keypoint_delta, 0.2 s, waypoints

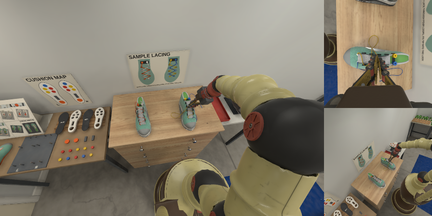R 199 648 483, -30 92 24, -19 -31 93, 1. Camera 1728, 0 82 58, 100 0 0

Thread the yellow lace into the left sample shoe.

R501501500501503492497496510
